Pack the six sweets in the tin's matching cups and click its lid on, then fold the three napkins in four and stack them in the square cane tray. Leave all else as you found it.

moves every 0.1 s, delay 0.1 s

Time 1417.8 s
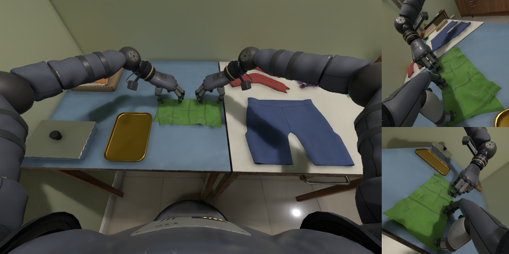C557 R519624365495600500400495504060t515509624i524584625m506584625r490540566l478539559e595553310 L477623365506600500400506499060t515491624i524416625m507416625r490459566l479461560e402558310 E500557

L499500505500502500500
L500500504500502500500
Rt499501500
hold
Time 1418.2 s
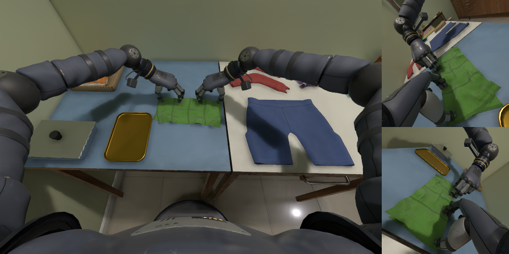C557 R519624365495600500400495504060t515509624i524584625m506584625r490540566l478539559e595553310 L477623366506600500400506502060t515491624i524416625m507416625r490459566l479461560e403559310 E500557

Rt498501500
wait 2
L500502501
L500504502
R500499500 Le502496502
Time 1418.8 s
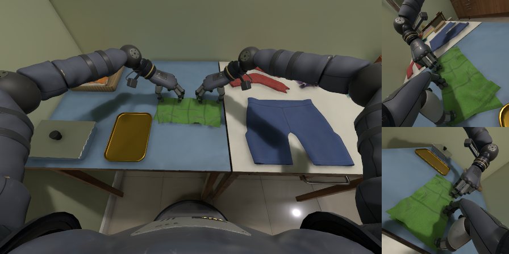C557 R519624365495600500400495504060t515509624i524584625m506584625r490540566l478539559e595553311 L477624367506600500400506502060t516491624i524416625m507416625r490459566l479461560e404559311 E500557

R501493500
R503485500500501501500e506490497 L499497500
R506477499500502502500t501499500e510484495 L500492500
R514473497500504502500 L505487501
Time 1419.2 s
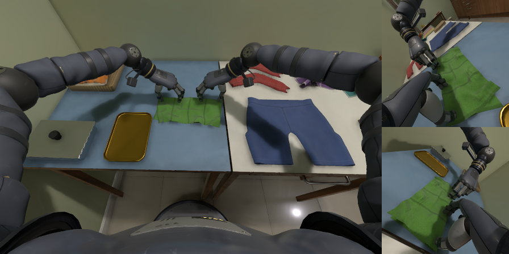C557 R521617364494600500400494505060t514510624i524584625m506584625r490540566l478539559e598549309 L477622367506600500400506502060t515491624i524416625m507416625r490459566l479461560e404556311 E500557

R523471496500506503500 L510485501500501500500
R530472496500507503500 L517489501500502500500
R533476495500507503500 L522495502500503500500
R533478496500507502500 L519501502
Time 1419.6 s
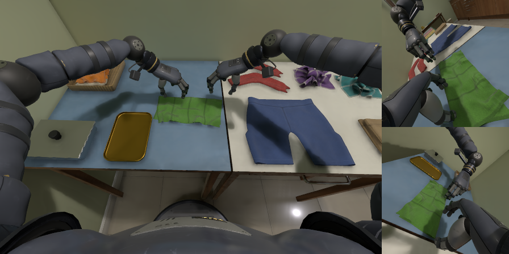C557 R533605363490599502402490515060t515509624i524584625m506584625r490540566l478539559e610544300 L484617368506600499400506505060t515491624i524416625m507416625r490459566l479461560e408555313 E500557

R531480496500506502500e522490478 L513506501500501500500
R526484495500505502500 L507510500
R521489496500505501500 L503512500
R514493497500504501500 L500512500
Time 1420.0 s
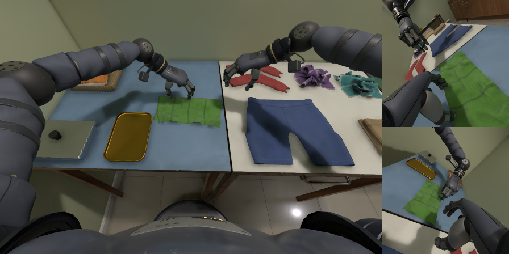C557 R545598361487599503404487524060t515509624i524584625m506584625r490540566l478539559e618542292 L488621368505600499400505506060t515491624i524416625m507416625r490459566l479461560e412557315 E500557

R508495499 L500510500
R504498500 L500506500
hold
hold
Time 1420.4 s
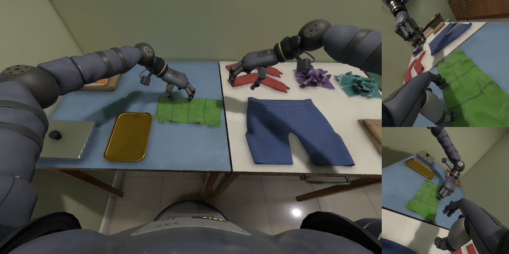C557 R547597360487599504404486526060t515509624i524584625m506584625r490540566l478539559e619542290 L488623368505600499400505505060t515491624i524416625m507416625r490459566l479461560e412559315 E500557

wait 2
L499500500
L499497500
L499491499t499499500
L498485498
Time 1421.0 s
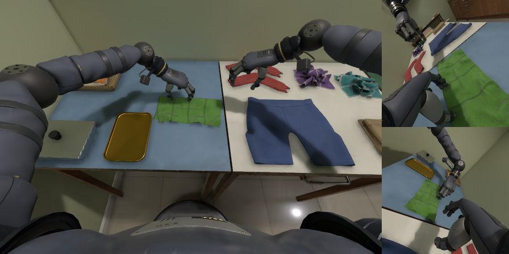C557 R547597360487599503404486526060t515509624i524584625m506584625r490540566l478539559e619542290 L488621368505600499400506506060t515491624i524416625m507416625r490459566l479461560e411558314 E500557

L494484494500501501500
L489486490e486486495
L485489488500501502500t500501500
L484492487500501502500
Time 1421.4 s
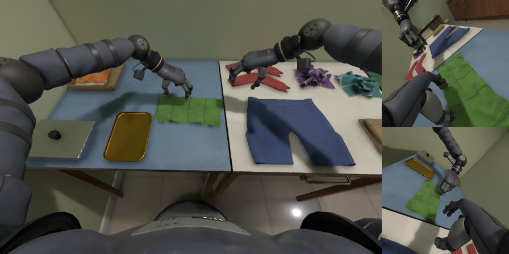C557 R547596360487599504404486525060t515509624i524584625m506584625r490540566l478539559e619541290 L482614363503600500400503507060t515490624i524416625m507416625r490459566l479461560e406552312 E500557

L485497486
L485501485500500502500
R500500500500501500500 L487503487
L491503490500500501500
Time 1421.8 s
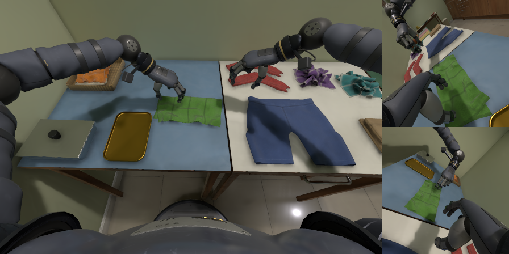C557 R547596360487599504404486526060t515509624i524584625m506584625r490540566l478539559e620541290 L477614358501600500400501507060t514491624i524416625m507416625r490459566l479461560e399550308 E500557

L494503493
L496502496
hold
hold
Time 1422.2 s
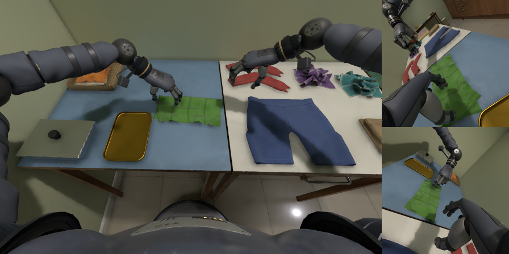C557 R547596360487599504404486526060t515509624i524584625m506584625r490540566l478539559e620541290 L475615356501600500400501507060t514491624i524416625m507416625r490459566l479461560e396550307 E500557

hold
L500501500500500501500t501498500i500501500m500501500
L500503500t501491500i500505500m500504500r500500499l500500499
L500506500t500496500i500504500m500503500r500500501l500501500
L499509500t500493500i500504500m500504500r499500500l500500499
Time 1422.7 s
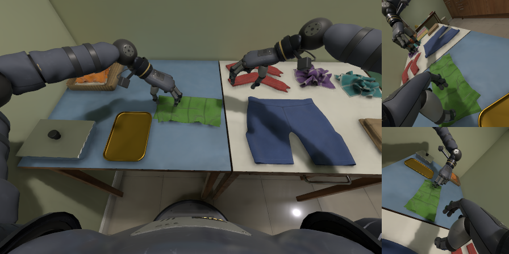C557 R547596360487599504404486526060t515509624i524584625m506584625r490540566l478539559e619541290 L475617356500600500400500507051t515485624i524420625m507418625r490459565l478461559e397551307 E500557

L499511500t501484498i500508500m499508499r500500498l501500498
L499512500t500497500i500502500m500502500r500501500l501500500
L499510500t500505500i500499500r500500501
L500508500
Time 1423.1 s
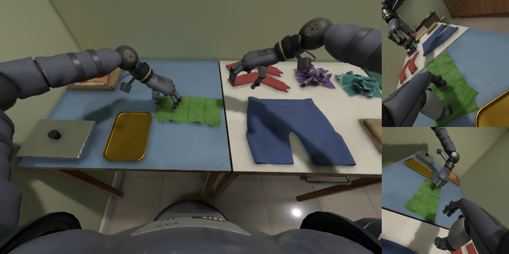C557 R547596360487599504404486526060t515509624i524584625m506584625r490540566l478539559e619541290 L474622356500600500400500507042t515480624i524423625m506422625r490460565l479461559e397554307 E500557

L500506500
hold
L499502500
Li500499500
Lt500501501
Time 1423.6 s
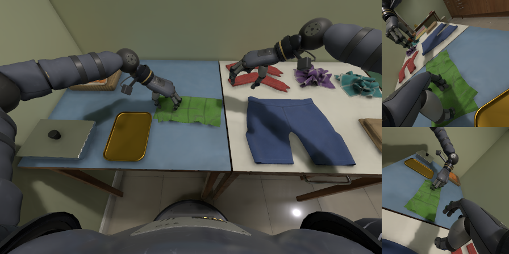C557 R547596361487599504404486526060t515509624i524584625m506584625r490540566l478539559e619541290 L474623356500600500400500507048t515485624i524421625m506421625r490460566l479461560e397555307 E500557

Lm499499501
Lt499502501
Lm500499500
Lt499496500i500504500m500504500
Lt500495500i500505500m500505500
hold
L500503499t500495500i500504500m500505500
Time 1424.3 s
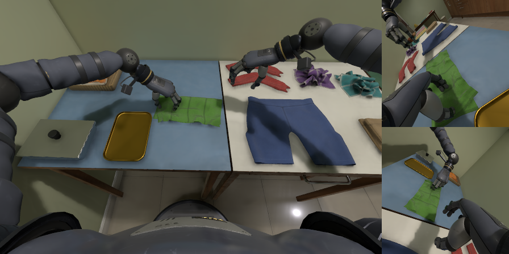C557 R547596361487599504404486526060t515509624i524584625m506584625r490540566l478539559e619541290 L474623356500600500400500507044t515483625i524424625m506425625r490460566l479461559e397554307 E500557

Lt500495499i500504500m500505500
Lt500494499i500504500m500505500
Li500504500m500505500
Lt500496500i500504500m500505500
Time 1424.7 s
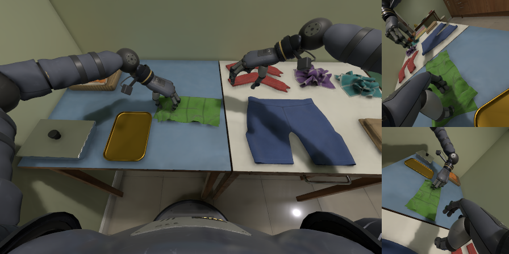C557 R547596361487599504404486526060t515509624i524584625m506584625r490540566l478539559e619541290 L475623356500600500400500507035t515479624i524429625m506430625r490460566l479461559e397554307 E500557

Lt500496500i500504500m500505500
Li500504500m500505500
Lt500496500i500504500m500505500
Lt500495500i500504500m500505500
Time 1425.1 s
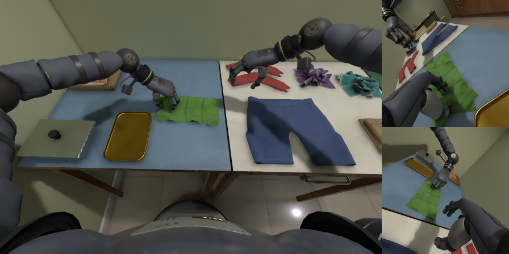C557 R547596361487599504404486526060t515509624i524584625m506584625r490540566l478539559e620541290 L475623356500600500400500507027t515477624i524434625m506436625r490460566l479461559e397554307 E500557

Li500504500m500505500
Lt500495500i500504500m500505500
Lt500495500i500504500m500505500
Lt500494500i500504500m500505500
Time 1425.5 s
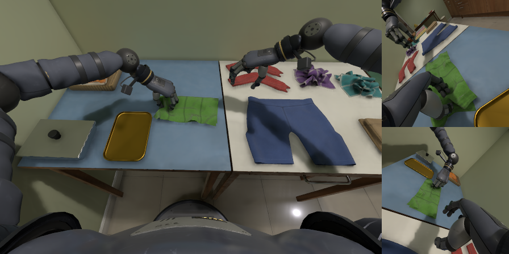C557 R547596361487599504404486526060t515509624i524584625m506584625r490540566l478539559e620541290 L474623356500600500400500507018t515473625i524439625m506441626r490460566l479461560e397554307 E500557

Lt500494500i500504500m500506500
Lt500494500i500505500m500506500
Lt500494499i500505500m500506499
Lt500493499i500505500m500506499
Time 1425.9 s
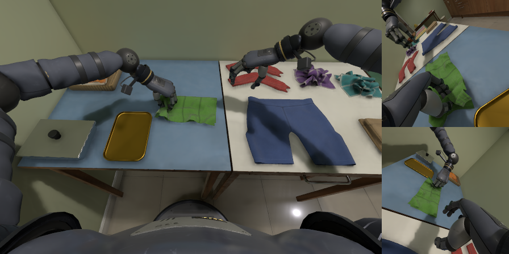C557 R547596361487599504404486526060t515509624i524584625m506584625r490540566l478539559e619541290 L474623356500600500400500507008t515469625i524444625m506447626r490460566l479461560e397554307 E500557

Lt501493499i500505500m500505499
Li500505500m500504500
Lt501499500i500506499
Lt501494499i499503499m500503499
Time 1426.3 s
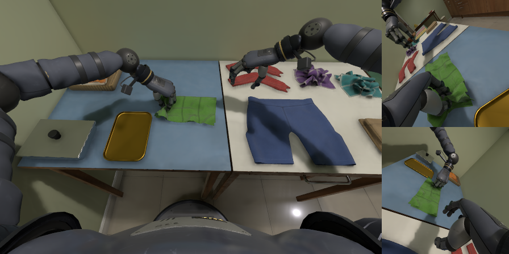C557 R547596361487599504404486526060t515509624i524584625m506584625r490540566l478539559e619541290 L475623356500600500400500507001t514466625i524449626m506451626r490460566l479461559e397554307 E500557

Lt502485495i498506497m499507496r500500498l500500498
Lt503476492i497509496m499511494r500500497l500500497
Lt503474490i497510496m498512493
Lr500500497l501500497
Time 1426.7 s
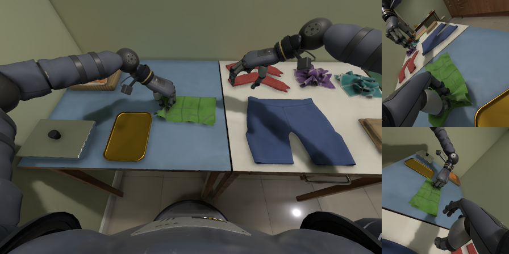C557 R547596361487599504404486526060t515509624i524584625m506584625r490540566l478539559e620541290 L475623356500600500400500507000t515464625i524450625m504454625r490460563l479461557e397554307 E500557

Lr500500497
Lt502475490i497511495l501499498
Lr500500497l500499498
Ll500500498
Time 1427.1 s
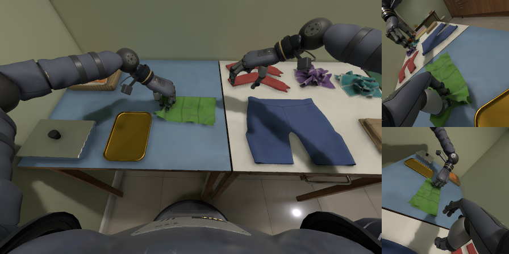C557 R547596361487599504404486526060t515509624i524584625m506584625r490540566l478539559e619541290 L475623356500600500400500507000t516465625i525451625m507453626r490460559l479460553e397554307 E500557

Lr500499497l500500498
Ll500499498
Lr500499498
Lr500499498
Ll500499499
Lr499499499
Lr499498499
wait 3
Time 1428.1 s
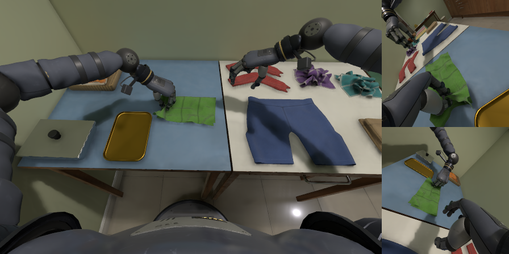C557 R547596361487599504404486526060t515509624i524584625m506584625r490540566l478539559e619541290 L475623356500600500400500507000t516465625i525451625m507453626r490457556l478458551e397554307 E500557

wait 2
L500501499
L500498499
L501492499
L501485500
L503480500e499488500
R500500499 L504479499e501486502
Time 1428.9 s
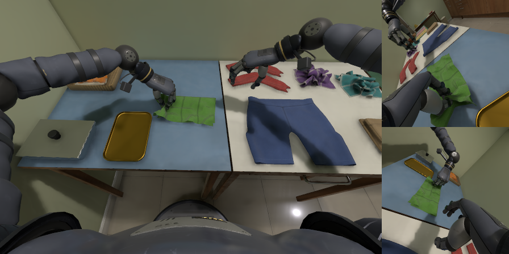C557 R547596360487599504404486526060t515509624i524584625m506584625r490540566l478539559e620541290 L475618356500600500400500507000t517464625i525451625m507453626r490457556l478458551e397551307 E500557

L506479500
L507479500500499499500
L507479500500498499500
L506480499500498499500
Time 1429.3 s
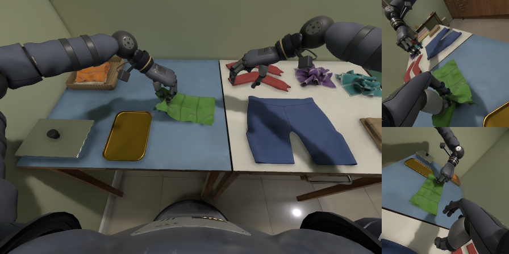C557 R547595360487599504404486526060t515509624i524584625m506584625r490540566l478539559e620541289 L478608356501600500400501506000t517464625i525451625m507453626r490457556l478458551e397546307 E500557

L506483499
L505487500500499499500
L504492500
L502495500
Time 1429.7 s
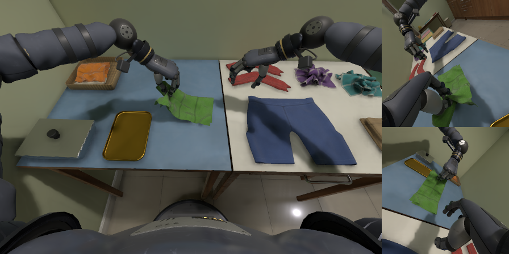C557 R547595360487599504404486526060t515509624i524584625m506584625r490540566l478539559e620541289 L480601356502600500400502504000t517464625i525451625m507453626r490457556l478458551e397543307 E500557

hold
L500499500
hold
hold
L501496500500499500500
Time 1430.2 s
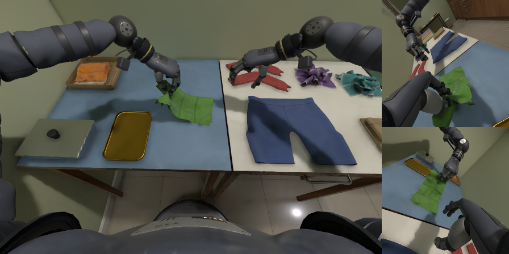C557 R547595360487599504404486526060t515509624i524584625m506584625r490540566l478539559e620541289 L481600356502600500400502504000t517464625i525451625m507453626r490457556l478458551e398543308 E500557

L501490500500498499500
L503481500500496499500
L504474500500494499500
L505467500500492498500
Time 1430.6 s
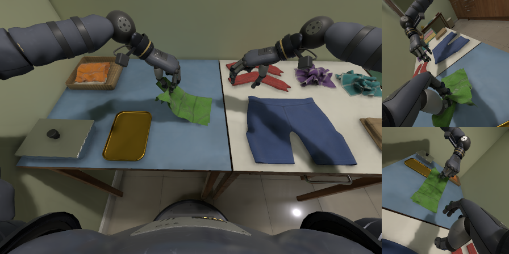C557 R547595360487599504404486526060t515509624i524584625m506584625r490540566l478539559e620541289 L482594356503600500400503500000t517464625i525451625m507453626r490457556l478458551e397540307 E500557

L505463501500491497500e497481495
L500462502500490497500e496478493
L495464503500489497500
L489468504501487497500
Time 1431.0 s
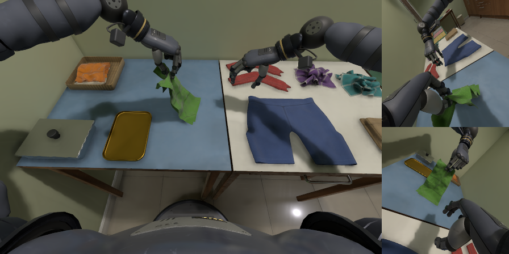C557 R547595360487599504404486526060t515509624i524584625m506584625r490540566l478539559e619541289 L483578357507600501401507485000t517464625i525451625m507453626r490457556l478458551e395531303 E500557

L484471506501486497500
L481472506501486497500
L480472507501485497500e487486484
L477476508501485498500e487487483
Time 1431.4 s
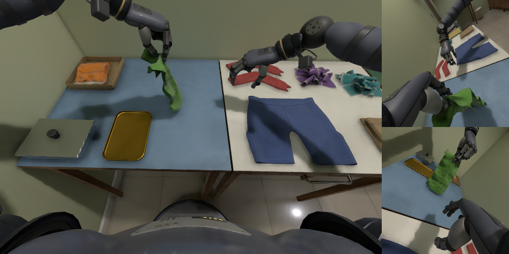C557 R547595360487599504404486526060t515509624i524584625m506584625r490540566l478539559e620541289 L476564359511599504407512464000t516464625i525451625m507453626r490457556l478458551e389526297 E500557

L473481509501486498500e487492484
L470486511501486498500e487496484
L467491512501486499500e487498484
L466493512502486499500e487501485
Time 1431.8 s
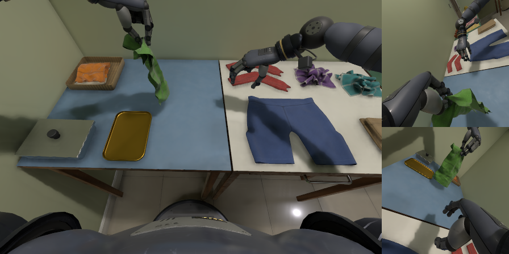C557 R547595360487599504404486526060t515509624i524584625m506584625r490540566l478539559e620541289 L461556365513599509420516443000t516464625i525451625m507453626r490457556l478458551e383524290 E500557

L465491513502487499500e488501485
L464492513501487499500e490499486
L464492514501486499500
L464492514502486498500
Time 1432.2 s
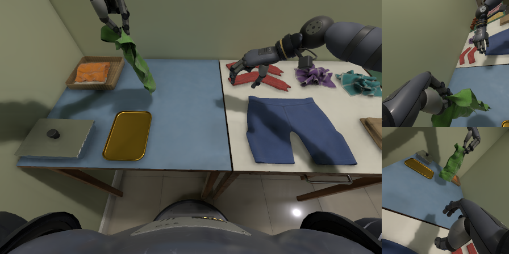C557 R547595360487599504404486526060t515509624i524584625m506584625r490540566l478539559e620541289 L447553370513598513432519429000t516464625i525451625m507453626r490457556l478458551e378524284 E500557

L464493513502486499500
L465493511501486499500
L467494509500486499500
L469497506498486500500e497496493
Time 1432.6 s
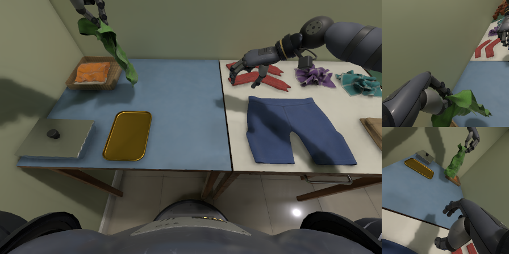C557 R547595360487599504404486526060t515509624i524584625m506584625r490540566l478539559e620541289 L432550376512598518449521417000t516464625i525451625m507453626r490457556l478458551e375525279 E500557

L469500504497485501500e498494493
L471501502496485502500
L472501501495486502500
L473502501495486502500
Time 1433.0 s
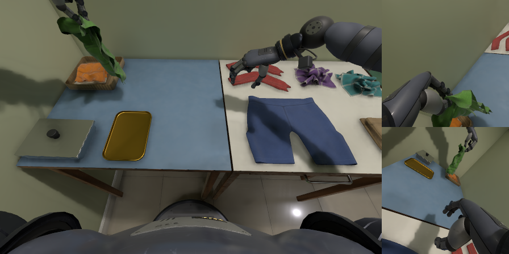C557 R547595360487599504404486526060t515509624i524584625m506584625r490540566l478539559e620541289 L418550377507599515469516406000t516464625i525451625m507453626r490457556l478458551e374523277 E500557

L473502501495486502500
L473502501495486501500
L474502500495486501500e501495498
L477502500496485502500e503492500
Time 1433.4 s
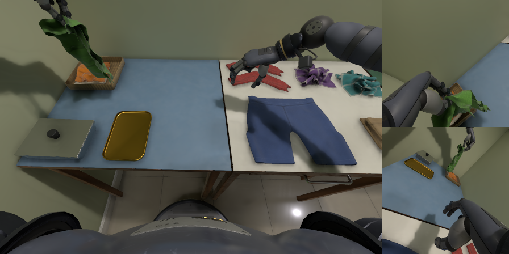C557 R547595360487599504404486526060t515509624i524584625m506584625r490540566l478539559e620541289 L405551377503600508490508401000t516464625i525451625m507453626r490457556l478458551e374522276 E500557

L480502500495486502500
L475507498494487501500
L470511497493488500500
L473512496493490499500
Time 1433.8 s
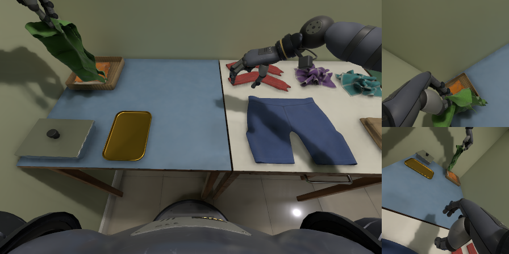C557 R547595360487599504405486526060t515509624i524584625m506584625r490540566l478539559e619541289 L394553376500600500511500401000t516464625i525451625m507453626r490457556l478458551e375521277 E500557

L481510497494492499500
L489506498496495500500
L495503499498497500500
L498501499
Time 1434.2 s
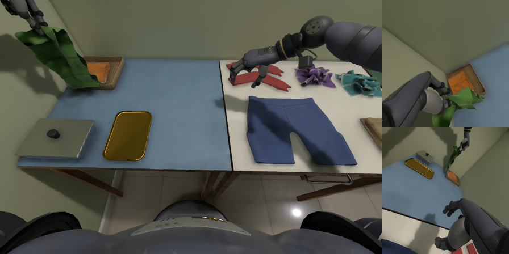C557 R547595360487599504404486526060t515509624i524584625m506584625r490540566l478539559e620541289 L387557375502600492521492403000t516464625i525451625m507453626r490457556l478458551e375521278 E500557

hold
hold
hold
hold
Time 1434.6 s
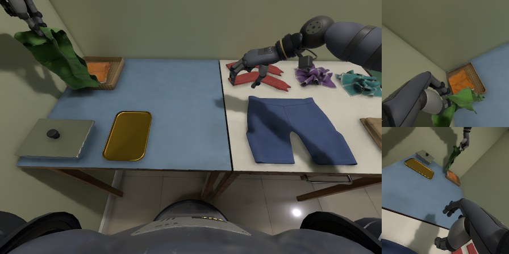C557 R547595360487599504404486526060t515509624i524584625m506584625r490540566l478539559e620541289 L387557375502600492522491403000t516464625i525451625m507453626r490457556l478458551e375521278 E500557

hold
hold
hold
hold
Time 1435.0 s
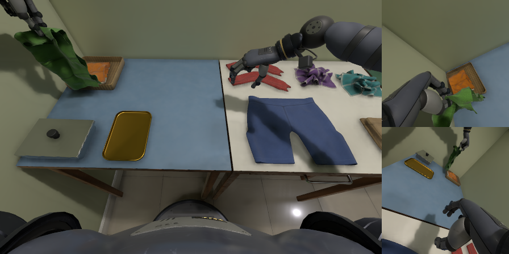C557 R547595360487599504404486526060t515509624i524584625m506584625r490540566l478539559e620541289 L387557375502600492522491403000t516464625i525451625m507453626r490457556l478458551e375521278 E500557

hold
hold
hold
hold
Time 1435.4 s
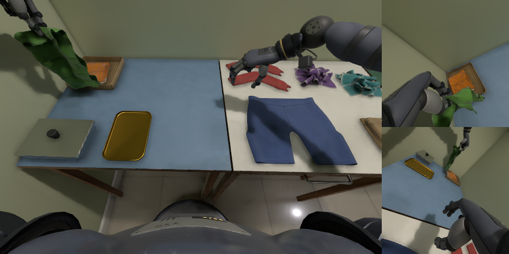C557 R547595360487599504404486526060t515509624i524584625m506584625r490540566l478539559e620541289 L387557375502600492522491403000t516464625i525451625m507453626r490457556l478458551e375521278 E500557

hold
hold
hold
L499502500
L497504499
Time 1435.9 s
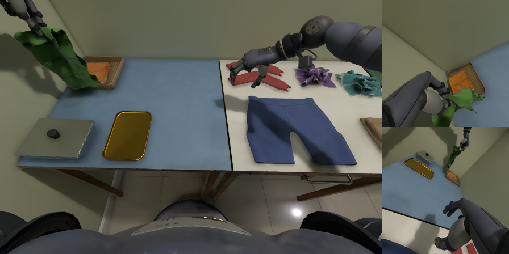C557 R547595360487599504404486526060t515509624i524584625m506584625r490540566l478539559e620541289 L386558375502600492522491403000t516464625i525451625m507453626r490457556l478458551e375522278 E500557

L495508498500502500500
L493511498
L491514498500503500500
L491516500500503500500e497504498
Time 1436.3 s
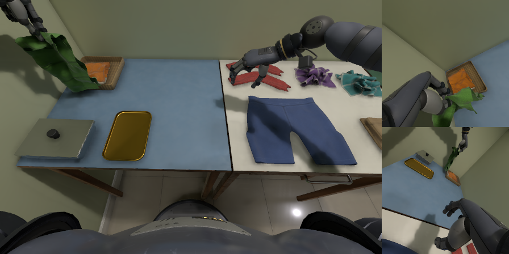C557 R547595360487599504404486526060t515509624i524584625m506584625r490540566l478539559e620541289 L383562374502600492519491402000t516464625i525451625m507453626r490457556l478458551e373524276 E500557

L493514507503502500500
R500500500 L495510513505501501500
L497507516506500501500
L499505519506500501500
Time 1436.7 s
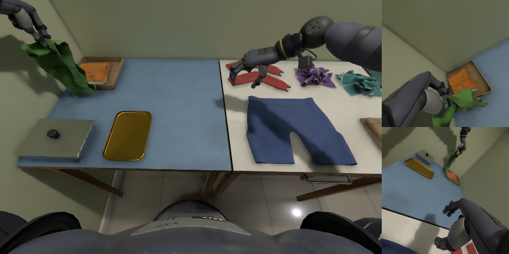C557 R547595360487599504404486526060t515509624i524584625m506584625r490540566l478539559e620541289 L381567379501600498517498401000t516464625i525451625m507453626r490457556l478458551e373526277 E500557

L500504519507500501500
L501502518509500502500
L500502518509500502500
L500502518509500501500
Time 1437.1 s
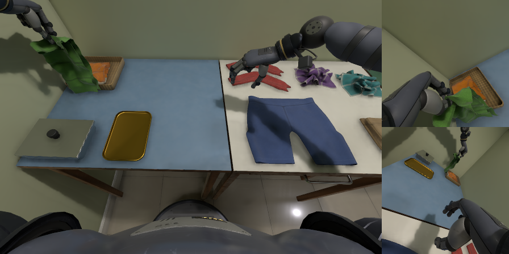C557 R547595360487599504404486526060t515509624i524584625m506584625r490540566l478539559e620541289 L381569388498600509516510402000t516464625i525451625m507453626r490457556l478458551e375528280 E500557

L500503518509500501500
L500503519509500502500e503502505
L500504519509501502500e504501507
L500504518508501501500
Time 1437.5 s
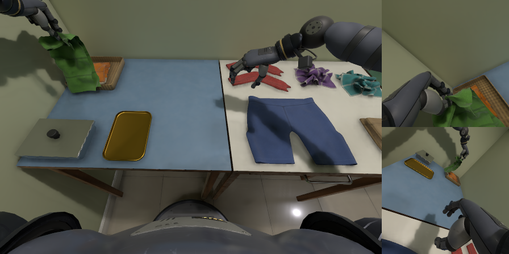C557 R547595360487599504404486526060t515509624i524584625m506584625r490540566l478539559e620541289 L381570397496597523515523404000t516464625i525451625m507453626r490457556l478458551e376529283 E500557

L500504514507500501500
L500503511506500501500
L500501508504501500500
L500501505503500500500
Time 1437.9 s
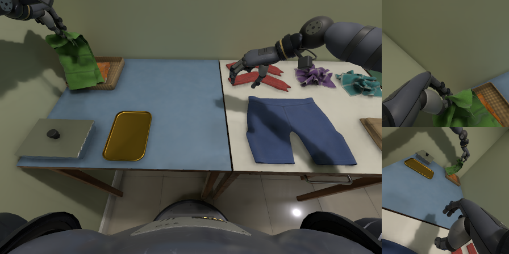C557 R547595360487599504404486526060t515509624i524584625m506584625r490540566l478539559e620541289 L381572403496595531514531406000t516464625i525451625m507453626r490457556l478458551e377531285 E500557

hold
hold
hold
hold
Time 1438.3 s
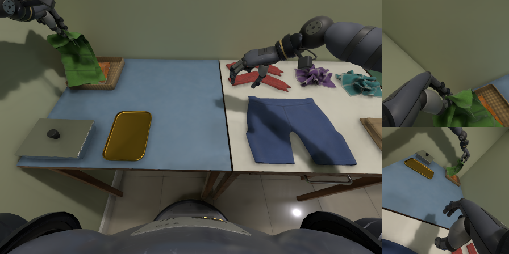C557 R547595360487599504404486526060t515509624i524584625m506584625r490540566l478539559e620541289 L381572404495595532515533407000t516464625i525451625m507453626r490457556l478458551e377531286 E500557

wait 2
L500500501500501501500
L501500502501502501500
L502501504502502502500
L502502506502503503500
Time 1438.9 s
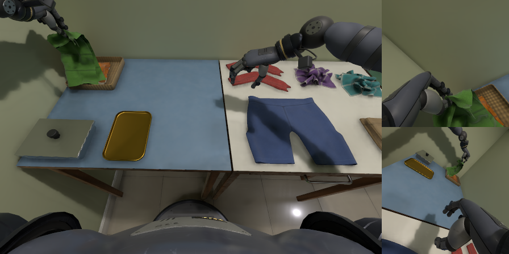C557 R547595360487599504404486526060t515509624i524584625m506584625r490540566l478539559e620541289 L381572405494594534512534407000t516464625i525451625m507453626r490457556l478458551e377531286 E500557

L502503507503504503500
L502504508504505503500
L502503507504504503500
L502502506503503503500
